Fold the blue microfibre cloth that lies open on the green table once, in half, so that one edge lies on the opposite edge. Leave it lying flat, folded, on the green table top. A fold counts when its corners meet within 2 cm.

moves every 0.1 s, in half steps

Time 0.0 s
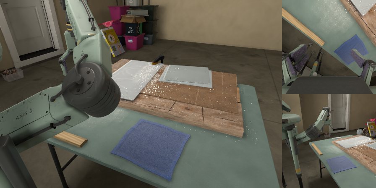C529 R446562404500600500595500531120e476543330

R500500500500500500460
R522504497500506500460
R554510492500512500460e505504470
R582514489500518500460e503498456
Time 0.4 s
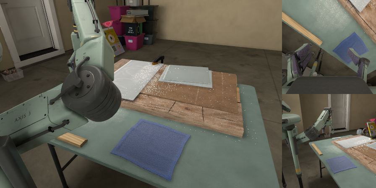C529 R454564403500600500597500525103e476544327

R598516487500524500460e505504458
R605518485500526500460e507514466
R607520485500524500460e503506470
R605518485500524498460e501502474
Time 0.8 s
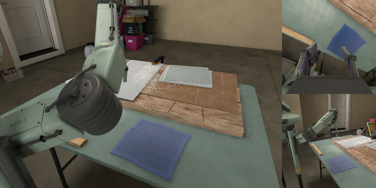C529 R477568400499600500600501506066e477545319

R607518485500526498460e501502480
R605518485500524498468e502508490
R607518485500524498500e500500496
R605518485500526498500e500498502
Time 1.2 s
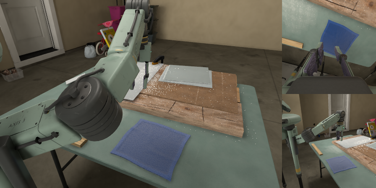C529 R501572396499600500599501487031e478546317

R605518485500526498500e502502512
R602520487500524498500e499498520
R602518487500524498500e499500530
R604516487500524498500e499506542
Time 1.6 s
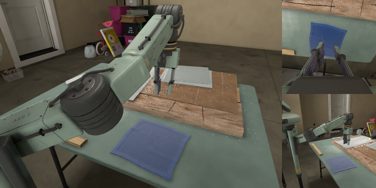C529 R524576393499600500595501469030e478546321

R606518489502524498500e498508556
R598518491500522496500
R582514493500520496500
R558510496500514498500
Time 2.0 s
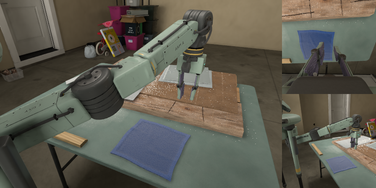C529 R544579390499600500589501454030e477549337

R530506497
hold
R500498504
R500498504500502498500
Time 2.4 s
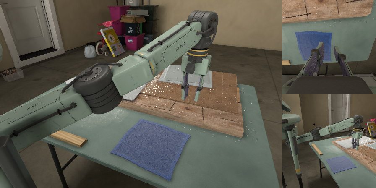C529 R546580390500600500588500453030e475549343

hold
hold
hold
R498500502500498500500
R500498506500496498500
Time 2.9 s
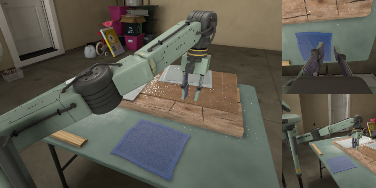C529 R546580390500600500588500452030e475549342

R500494508500496496500
R500490512502494496500
R502488514502492496500
R501486518502490494500e498504508
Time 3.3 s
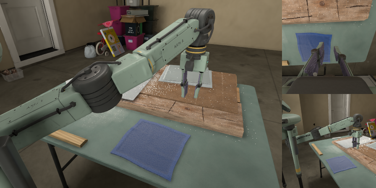C529 R546578392503600501590498456030e475548343

R501482522502488490500e502506502
R503478522504488490500e500502502
R501472524504488488500e500500504
R503468526504488486500e498502506
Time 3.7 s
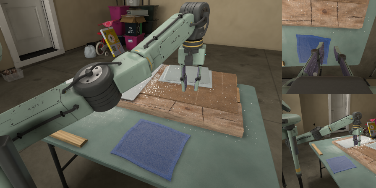C529 R546573398510599504593492465030e475549344

R505464526506486486500e498502508
R507460526507486484500e498502508
R507456524507486482500e500502506
R509452520509486482500e500502504
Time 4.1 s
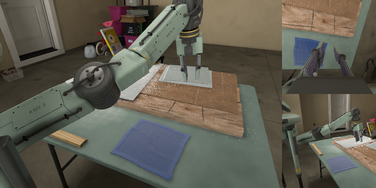C529 R547564403521597511595482474030e474549346

R512448514509488482500e498504506
R514446510509490480500e500504506
R516446507511492480500e502508504
R520442499513496480500e502508504
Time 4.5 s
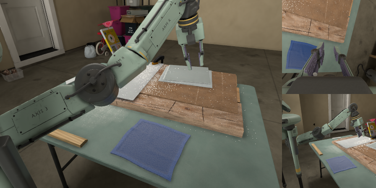C529 R550552406533592520594471480030e474550347

R522444491513498482500e500506506
R525448485511500482500e500508508
R527454479511504484500e498512512
R527462477512508488500e495512516
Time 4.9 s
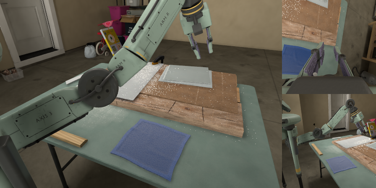C529 R556540402544585528589461477030e474551349

R527472475512510490500e497510518
R527484475510512494500e493510522
R525498475510516498500e493512526
R523514477508516502500e491512528
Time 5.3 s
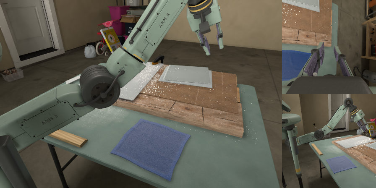C529 R561537397550580532585461465030e473553354

R523528477506516504500e493514528
R521542477504516508500e491516528
R517554477502516512500e489516528
R513566480500516514500e489516530
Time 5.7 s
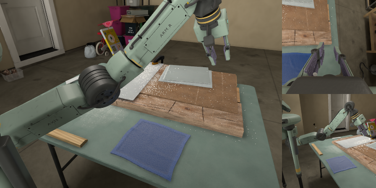C529 R565544392549582530583467456030e471556359

R509574484497514516500e487516530
R502582488495510518500e489514528
R496588490493510520500e487516528
R490592494489508520500e487516528
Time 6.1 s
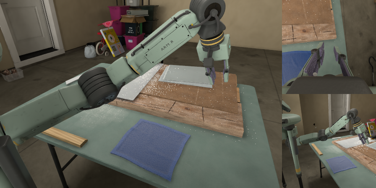C529 R567564388539589524582478448030e468560366

R484594497489506522500e487516524
R480590501489504522500e485514522
R476590503487502522500e485514522
R472586505487500520500e489514522
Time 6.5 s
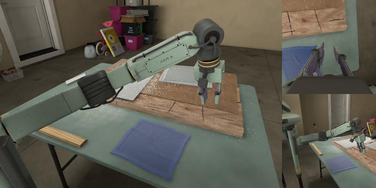C529 R563585388524596516584487447030e466563371

R470580503487500518500e489514522
R468574505487498518500e487512520
R470568507489498518500e490510514
R472560507489498516500e494510510
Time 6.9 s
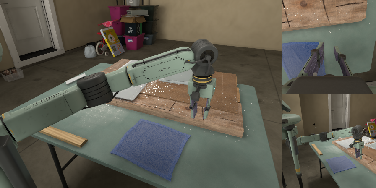C529 R556601389511599508586494449030e463566375

R474550505490496514500e490510510
R476542505492496510500e494506512
R480534503494498508500e494506510
R482526503496498508500e496506506
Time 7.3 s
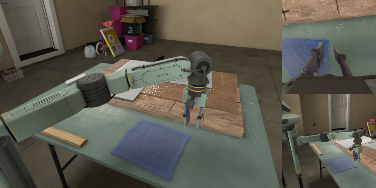C529 R551611390503600502587498451030e461568378

R488516504496498506500e498502502
R494510502
R498504500
hold
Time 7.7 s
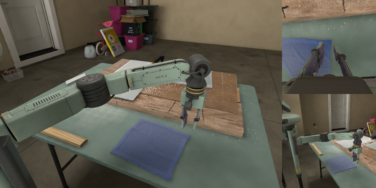C529 R549614391500600500588500452030e460569379

hold
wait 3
Re498492500
Re496480500
Re498470498
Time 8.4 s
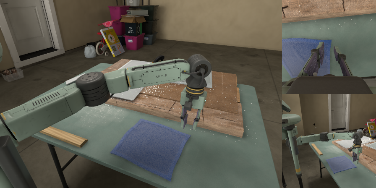C529 R549614391500600500588500452030e460567379

Re498470496
Re498472496
Re498470494
hold
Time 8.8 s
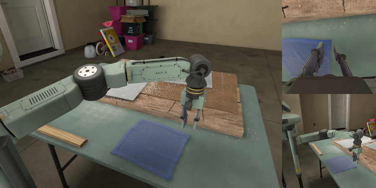C529 R549614391500600500588500452030e460560377

hold
hold
R498528500e498504506
R496554498500498500500
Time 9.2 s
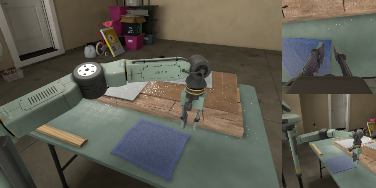C529 R549616390500600500588500452030e459560378

R496556498
R498546500
R498532500
R500524500500500500492
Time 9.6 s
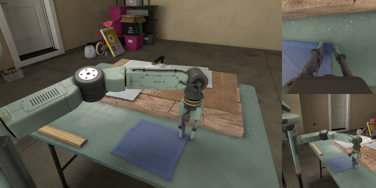C529 R548626390500600500588500452030e458564380

R498512502
R494508502500500500490
R494510502500500500490
R494508502500500500491
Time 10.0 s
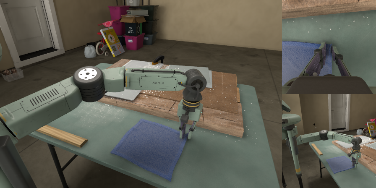C529 R547627391500600501588500453015e457565381

R494508502498500500492
R494508504498500500495
hold
hold
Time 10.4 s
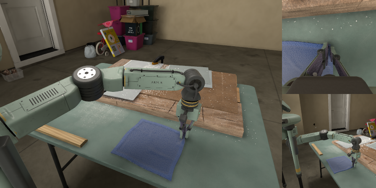C529 R546628391500600500588500453005e456565382

hold
R494488504496500494500
R486468508492500488490
R469448519489500480500e426466552
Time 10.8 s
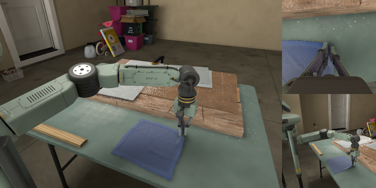C529 R545625392505600497588495453004e452563386

R451436528487500476500
R433442540485500475500
R420452547485500475500
R414468549485500475500
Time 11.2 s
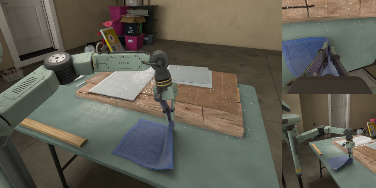C529 R529611401526596487584471455004e427558400

R408482553485500475500e365516544
R408502555485502475500
R412518553485502473500
R424538546485500473500
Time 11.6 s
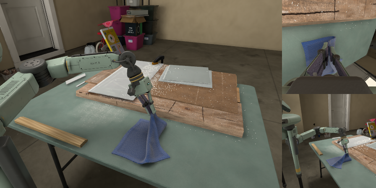C529 R511612412542588478578453458004e397566408

R439552536485500473500
R461552521487500478500e432572502
R480544511491500484500
R494526504496500492500
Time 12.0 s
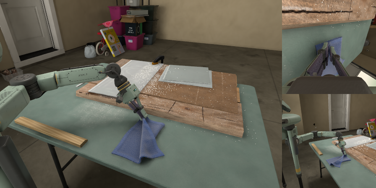C529 R502623417556577470568436463004e382581408

hold
hold
hold
R502498500498500500513
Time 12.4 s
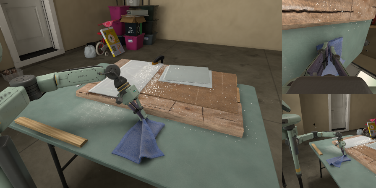C529 R502623417556577470568436463006e381582408

R506496498498500500526
R506492496
R506490496500500500521
R504490498
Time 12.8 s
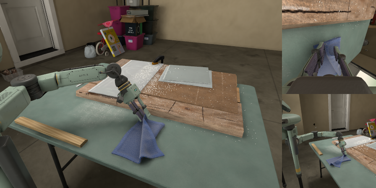C529 R503621416556577469568436464033e382582408

R500490498
R492480496502498504494
R488468488504494510500
R493464464505486518500e504434498
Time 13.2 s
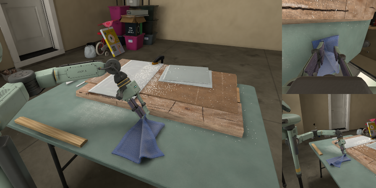C529 R502616414553580473572440465028e382578408

R504470440507482526500e518412495
R515478420507482528500e538408491
R521484409507482528500e554414488
R527488401507482526500e571418482
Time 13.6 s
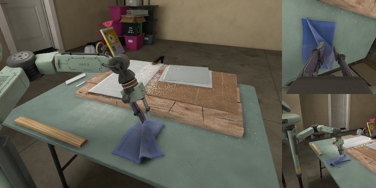C529 R505612396538591484587459474028e389558406

R529492403505482526500e579446485
R531496401505482526500e590476487
R533500403505482526500e603496485
R533504409507482528500e607494477
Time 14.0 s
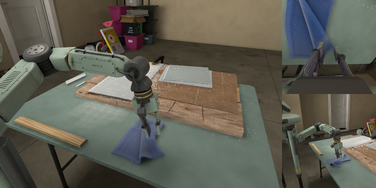C529 R512611374520598493597479485028e409551403

R529508421507480528500e607504473
R524510441507480528500e597506469
R517512463507482526500
R509508480503488516500
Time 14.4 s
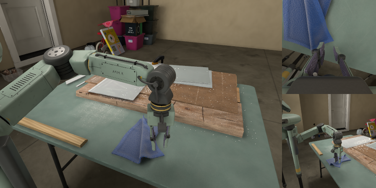C529 R517613363501600500600499498028e431551396

R502502494
R500500500500500500500
hold
hold
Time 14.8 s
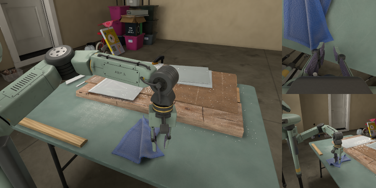C529 R517613362500600500600500499028e433550395

hold
hold
hold
R504526514
R507552528
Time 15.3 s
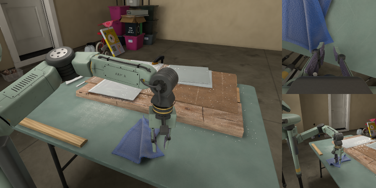C529 R517617365500600500600500499028e432552395

R509556528500498500500
R505548518e500520506
R504536510e502510502
R502524504500500500493
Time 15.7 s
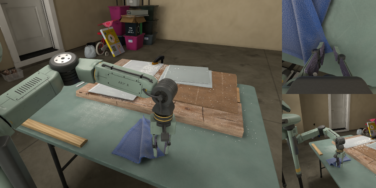C529 R518626368500600500600500500028e433557397

R498512502
R494508502500500500490
R492508502500500500490
R492508500500500498491
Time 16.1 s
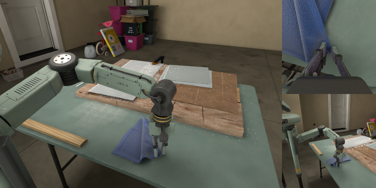C529 R517627368499600500600501500014e433557397

R492508500500500498492
R494508500500500500494
R496506500
hold
hold
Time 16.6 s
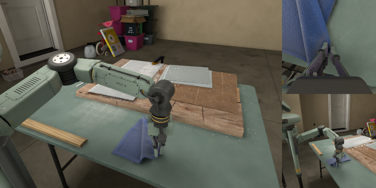C529 R516627368500600500600500500004e431557398

R496490504498500494500
R490470508498502488500
R478448513501504482500
R463436515501506478500e417470519
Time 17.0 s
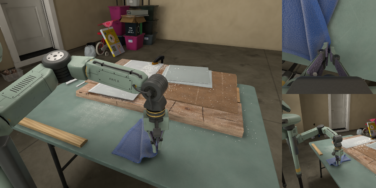C529 R514621370508600500600492498004e424555400

R444436514499506476500e391474522
R426444514497506474500e371488522
R416462509497508474500e361506517
R408480507497508474500e354524509
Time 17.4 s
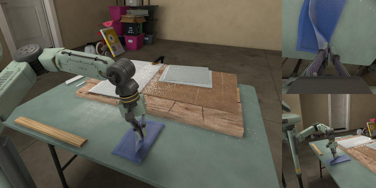C529 R498609373528596498596472493004e396552405

R408506503497506474500e352546501
R412528499497506474500e352564491
R426546494495508474500e371578482
R446558490495508474500
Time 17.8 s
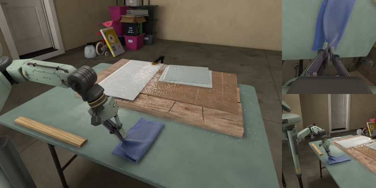C529 R480614373547588494587453489004e365565403

R470554489497506480500
R486542492498504486500
R496522494
hold
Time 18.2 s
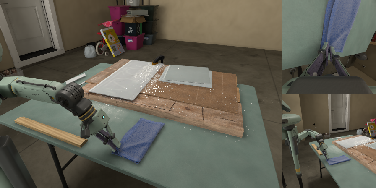C529 R476623371557582491581443487004e353577400

R500500500
hold
R500500500500500500513
R504498500
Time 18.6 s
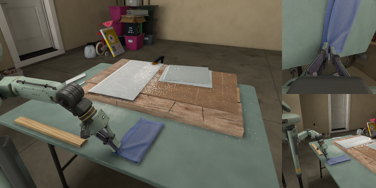C529 R476623371557582491581443487004e354577400

R506496500500500500526
R508494498
R508492498500500500520
R504492500
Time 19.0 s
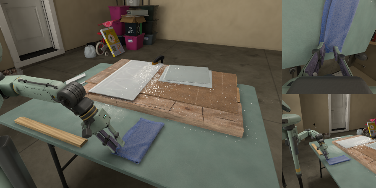C529 R477622370557582491581443487031e356576401

R500488500500500500540
R494476504500502502540
R488462510502504506540e498470496
R489448518505508516540e518444503
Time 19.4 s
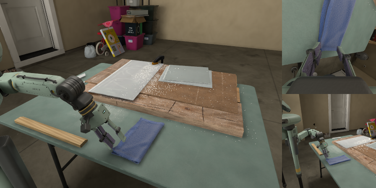C529 R476616371555583491582445486053e355573400

R499438524509514526540e546428511
R511434528509516528540e568426512
R519434531509518528540e576430510
R527438533509518530540
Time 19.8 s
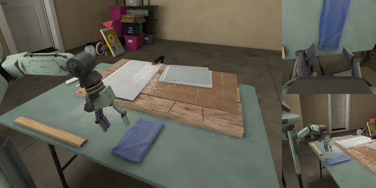C529 R477602377536593492589463473088e368557402

R531446533509516530532
R529456529511516528500e592462503
R527466525511518528500e594482505
R523482519511518528500e588484499
